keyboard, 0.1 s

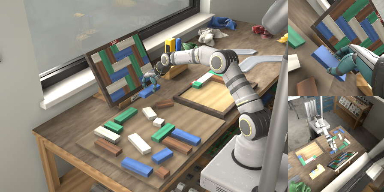R -2 872 1503, -2 100 2, -78 -3 62, 36, tips 13 14 105, 18 63 105, 4 64 105. Base. Camera 959, -2 52 85, 100 3 0

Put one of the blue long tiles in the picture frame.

> d23 w9 i1 j1 x15
